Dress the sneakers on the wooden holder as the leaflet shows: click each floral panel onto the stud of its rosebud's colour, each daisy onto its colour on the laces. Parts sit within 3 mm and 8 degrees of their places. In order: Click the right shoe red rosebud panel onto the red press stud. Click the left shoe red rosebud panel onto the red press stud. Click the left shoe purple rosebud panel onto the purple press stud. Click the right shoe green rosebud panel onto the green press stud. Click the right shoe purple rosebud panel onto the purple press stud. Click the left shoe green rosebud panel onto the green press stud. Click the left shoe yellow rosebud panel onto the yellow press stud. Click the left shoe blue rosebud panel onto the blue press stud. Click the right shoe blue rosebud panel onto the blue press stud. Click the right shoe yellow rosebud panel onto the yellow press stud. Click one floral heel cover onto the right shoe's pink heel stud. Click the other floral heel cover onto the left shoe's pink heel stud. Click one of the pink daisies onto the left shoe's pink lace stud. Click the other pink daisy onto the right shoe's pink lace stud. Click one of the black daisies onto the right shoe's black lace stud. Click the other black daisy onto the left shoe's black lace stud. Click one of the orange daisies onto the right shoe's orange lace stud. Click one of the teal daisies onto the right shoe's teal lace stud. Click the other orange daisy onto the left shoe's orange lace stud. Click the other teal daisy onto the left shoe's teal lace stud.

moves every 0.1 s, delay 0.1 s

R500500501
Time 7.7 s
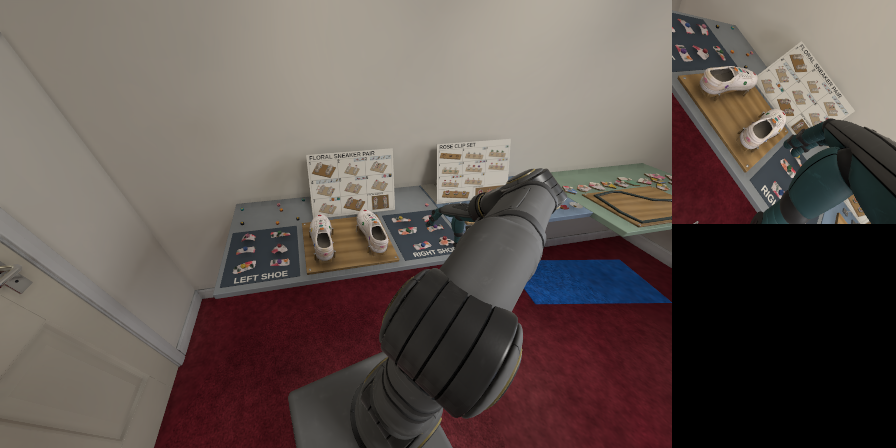C541 R567597349500600500465500594081t513490603i518589604m503590605e524549271 E479542

E510507
E534524
E562543
E580556
E574552
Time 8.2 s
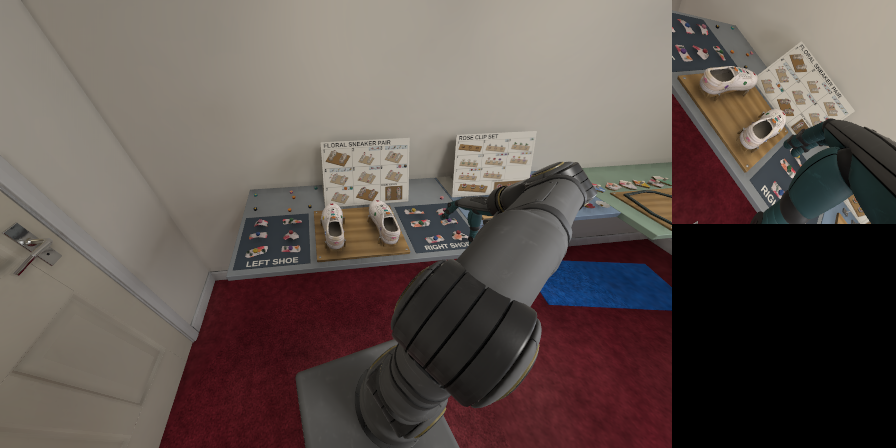C547 R583595340500600500478500598081t513490603i518589604m503590605e529547268 E487547

E550535
hold
hold
hold
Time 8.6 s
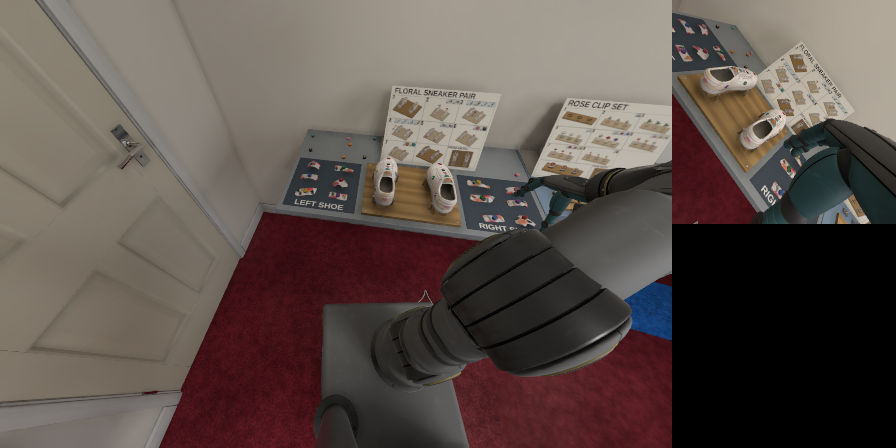C556 R605592322500600500500500600081t513490603i518589604m503590605e537544263 E500556

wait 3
R500499501
R500493501e500493500
R500485501e500485500
R500476501e500477500
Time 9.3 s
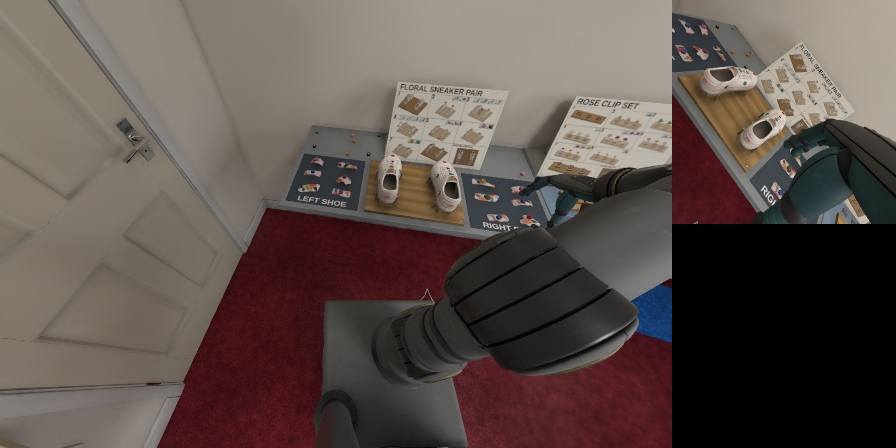C556 R605592321500600500500500600081t513490603i518589604m503590605e537543263 E500556

R501473500e500474500
R501474500e500473500
R501482501e500479500
R500491501
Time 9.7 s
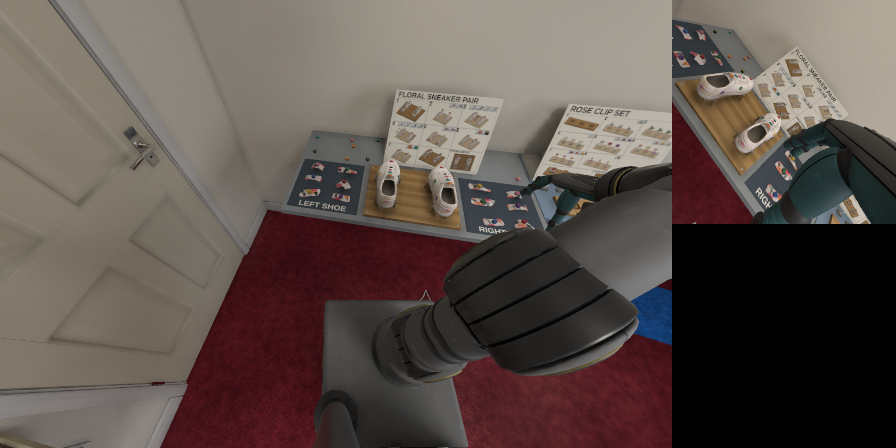C556 R605592321500600500500500600081t513490603i518589604m503590605e537543263 E500556

hold
hold
hold
hold
B502500499
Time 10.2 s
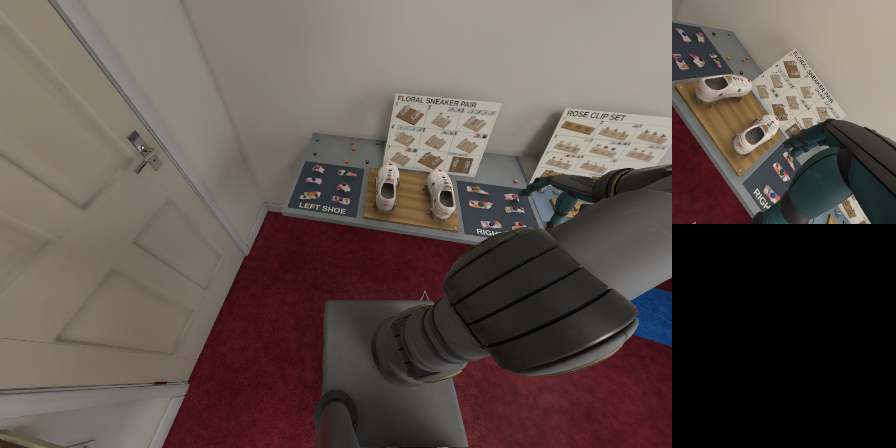C556 R605592321500600500500500600081t513490603i518589604m503590605e537544263 E500556

B510498496
B522495491
B534492486
B545490482
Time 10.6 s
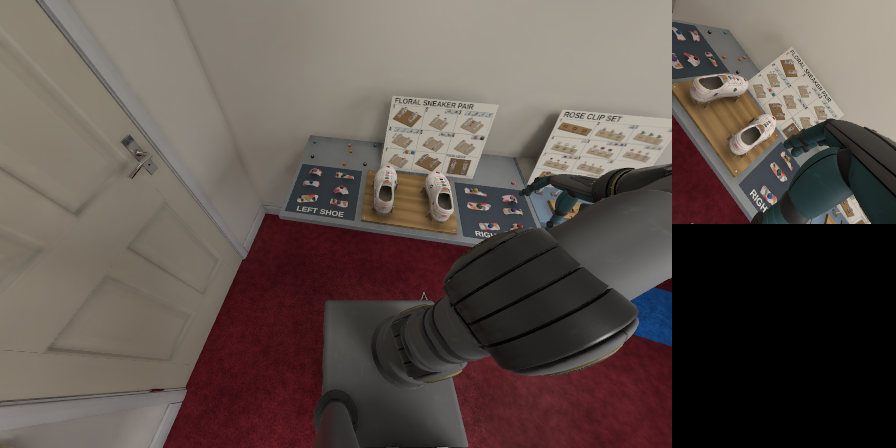C556 R605592322500600500500500600081t513490603i518589604m503590605e537544264 E500556

B554487479
B562486476
B566484473
B568484472
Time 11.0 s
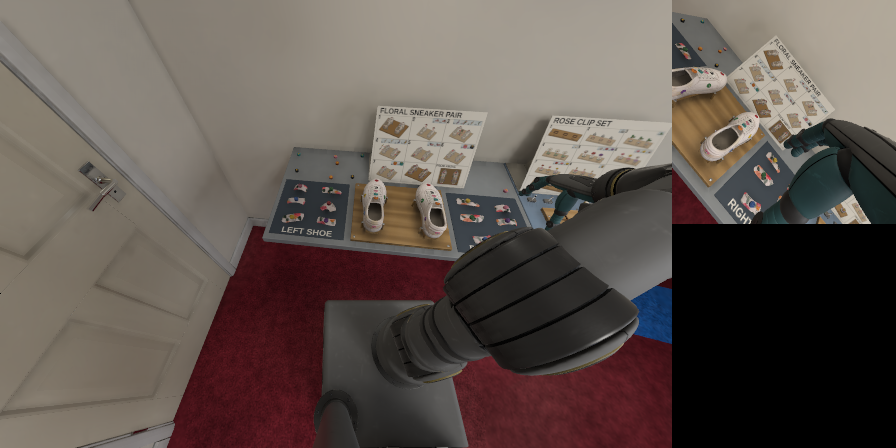C556 R605592321500600500500500600081t513490603i518589604m503590605e537544263 E500556

B566484473
B563485475
B557487477
B550489480
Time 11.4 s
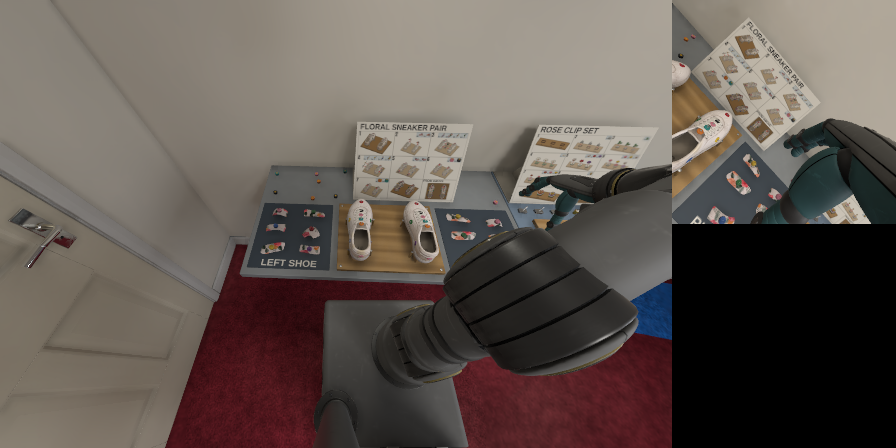C556 R605593321500600500500500600081t513490603i518589604m503590605e537544263 E500556

B540491484
B528494489
B514497494
hold
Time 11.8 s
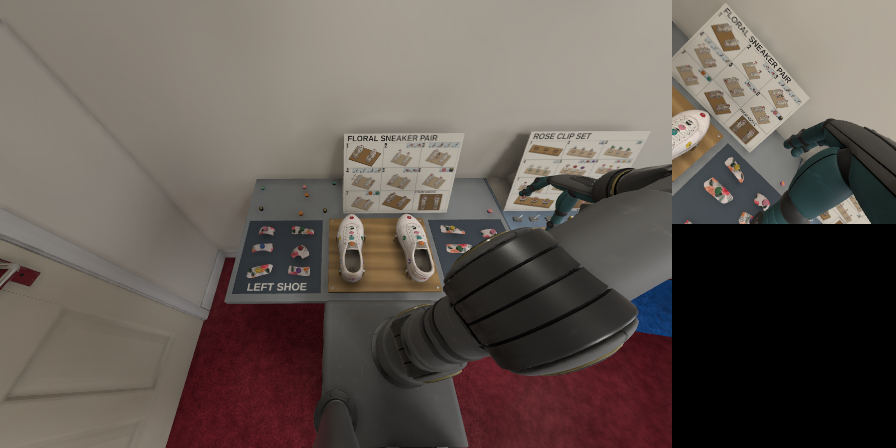C556 R605593321500600500500500600081t513490603i518589604m503590605e537544262 E500556

hold
hold
hold
hold
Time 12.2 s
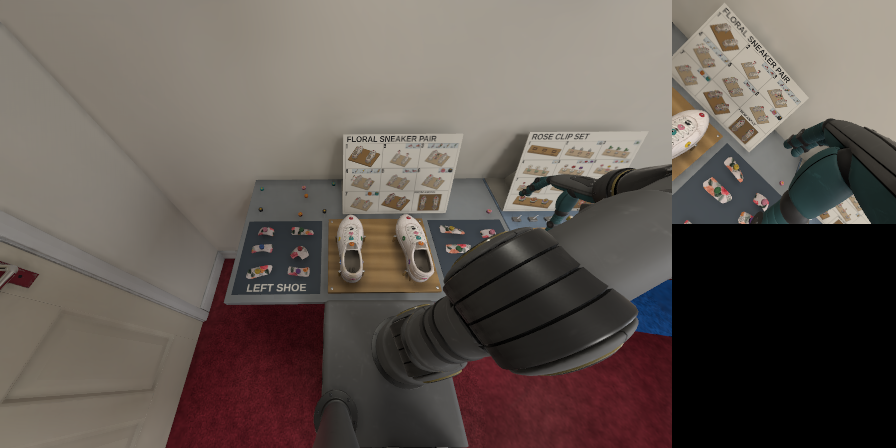C556 R605592321500600500500500600081t513490603i518589604m503590605e537544263 E500556

hold
hold
hold
Ri501500500m501500500
Ri502500500
Rm502500500
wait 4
R506507502t500503501i500494501m500497500
R514516503t500508501i500488501m500491500
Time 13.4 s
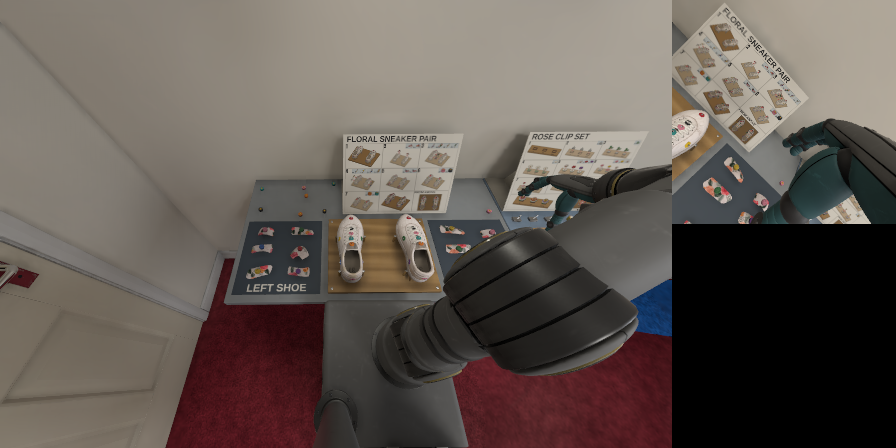C556 R605592321500600500500500600081t513490603i520589604m505590605e537544263 E500556

R524534504t500511501i500486501m500488500
R532550505t500512500i500488500m500488500
R536564506499499500500t500511500i500489500m500488500
R538571506498497500500t500511500i500496500m500488500
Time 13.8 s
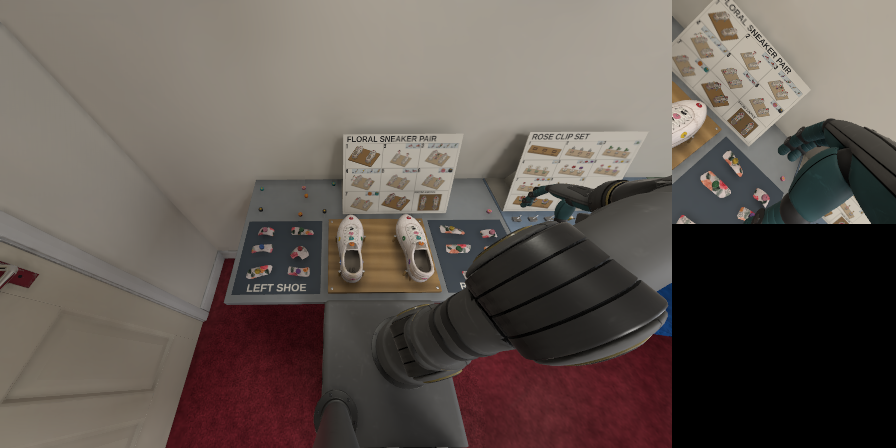C556 R613604322500600500500500600061t513502605i520573606m505577605e548545266 E500556

R538574507495492500500t500506500i500496500m500495500
R539575507493488500500t500505500i500497500m500495500
R539575508490484500500t500505500
R538575507489482500500t501519497i500490499m500490498
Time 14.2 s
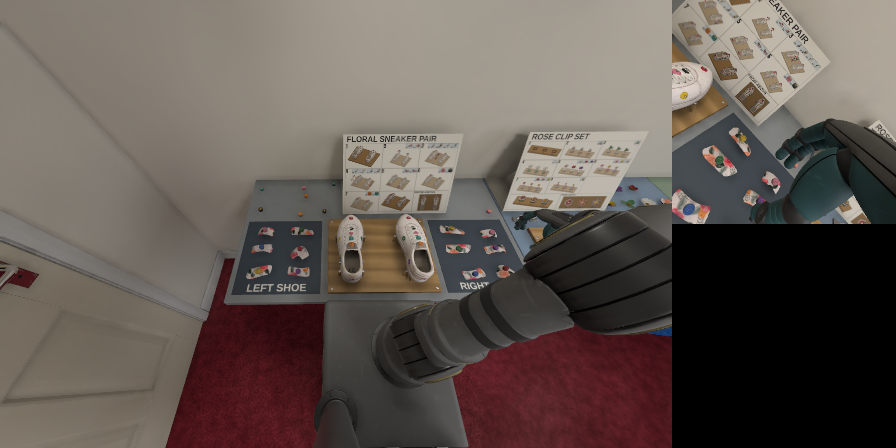C556 R626629324499600494490506599046t513510605i520568606m505568605e569552273 E500556

R538575507489481500500t500502500i500498500m500498500
R538573507490482500500t500498500i500501500m500501500
R536567506491485499500
R532559505493489499500
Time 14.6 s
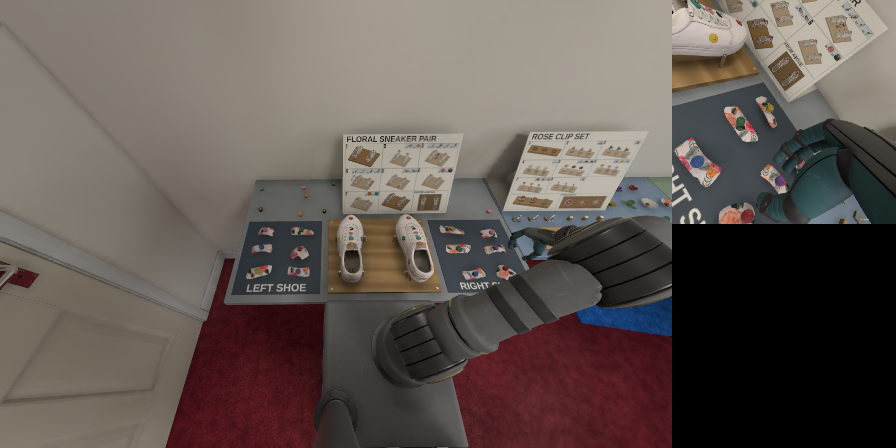C556 R639654326500598482470517594038t513515604i520565605m505565605e589570282 E500556

R523544502t500498500
R513531500
R505516499500499499500
hold
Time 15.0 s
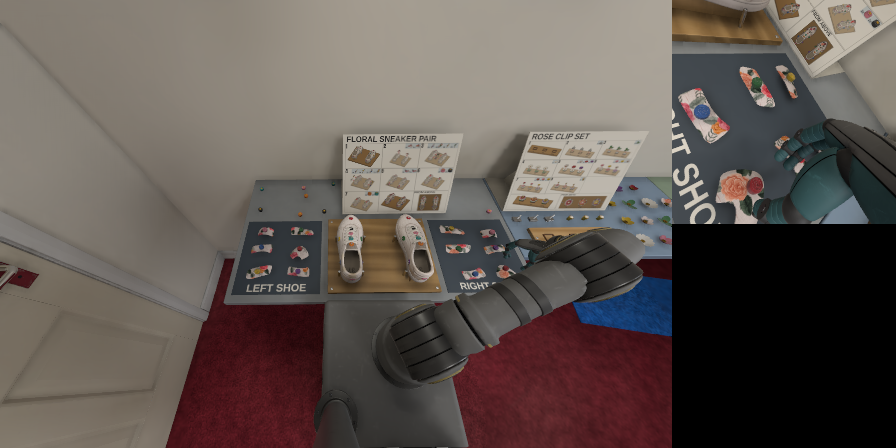C556 R646668326502597477463522590041t513512604i520566605m505567605e595581285 E500556

hold
hold
hold
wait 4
R499506502500499500500t500505500i500495500m500495500
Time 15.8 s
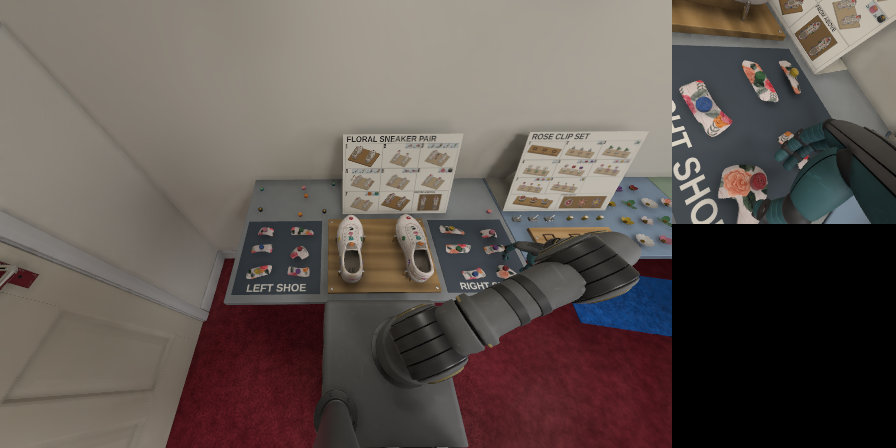C556 R646670326503597477463522590042t513512604i520566605m505567605e595582285 E500556

R498513504500498500500
R497519504t500505500i500495500
R497521503500498499500t500504500i500495500m500495500
R498518500t500504500i500495500m500495500
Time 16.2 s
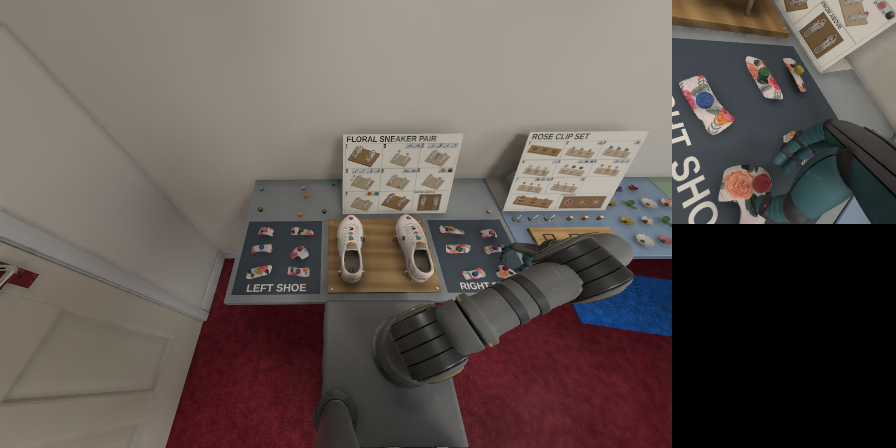C556 R646675327503597478461522589031t513517604i520561605m505561605e596585285 E500556

R499515499t500504500i500495500m500495500
Rt500504500i500495500m500495500
Rt500504500i500495500m500495500
R500501500t500504500i500494500m500495500
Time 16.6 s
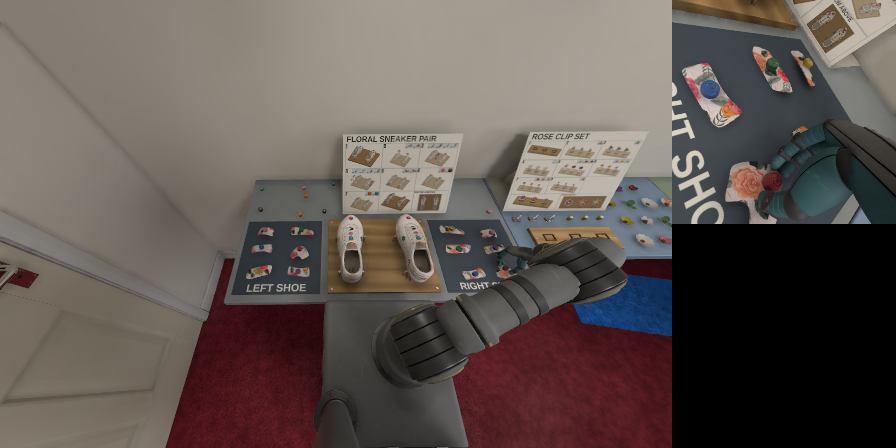C556 R646679327504597478460522589021t513521604i520555606m505555605e597587286 E500556

Rt500504500i500494500m500495500
Rt500504500i500494500m500495500
Rt500505500i500494500m500495500
Rt500501500i500498499m500495500
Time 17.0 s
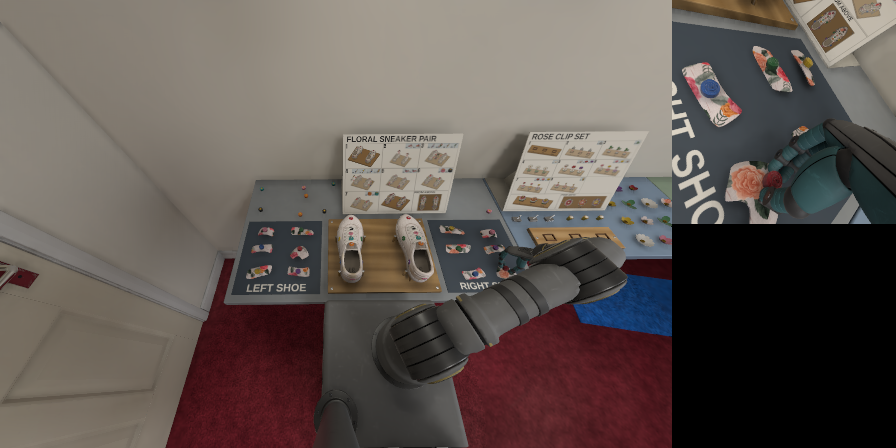C556 R646679327504597478460522589013t513524605i520550606m505550605e597587286 E500556

Rt500502500i500497499m500499500
Rt500507498i499495498m500498499
Rt501513496i499493498m500497498
Rt501517495i498492497m500495497
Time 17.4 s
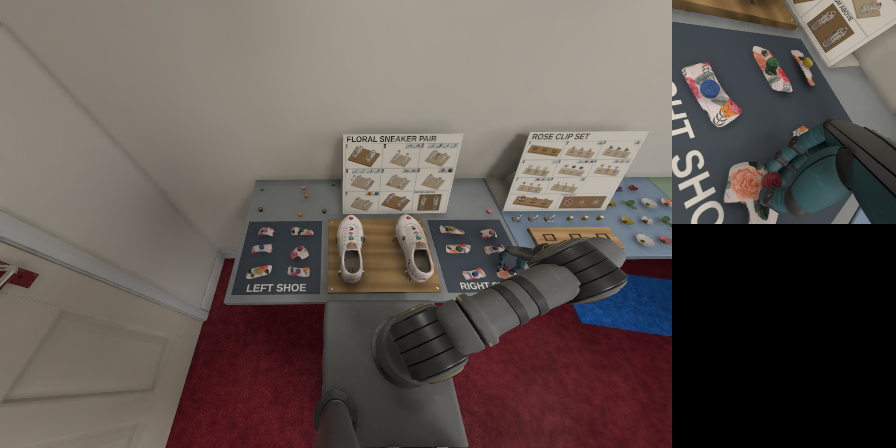C556 R646679326504597478460522589011t513524605i520549606m505548605e597587286 E500556

R499499501
R498490503i498491497m499494497
R494481507
R484475513
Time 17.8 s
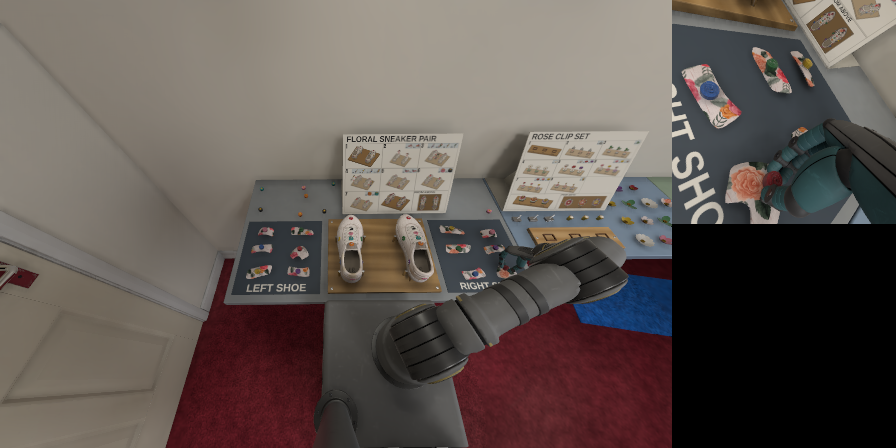C556 R645676327504597478461522589010t512526605i520548606m505548605e596585286 E500556

R472475519500501500500
R455475526500502501500
R442476532500503501500
R433475535500504501500
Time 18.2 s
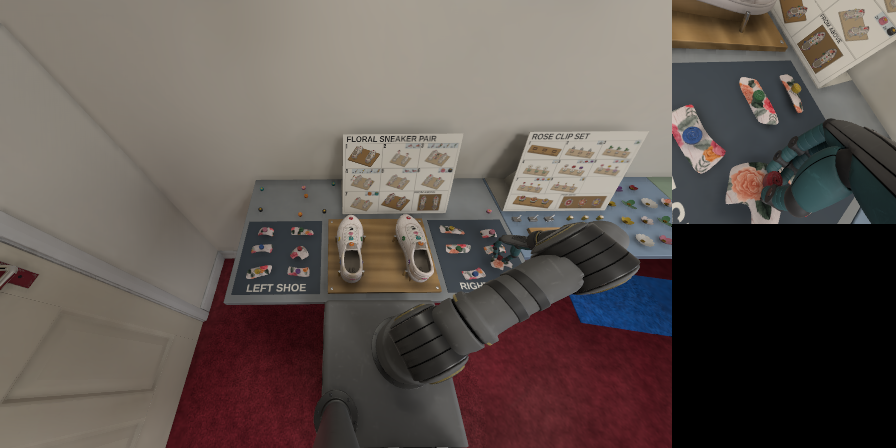C556 R632668335503597478462522590010t512526605i520548606m505548605e589574287 E500556

R430475537500504500500
R430474536500504500500
R431474536500504500500
R431474536500505501500
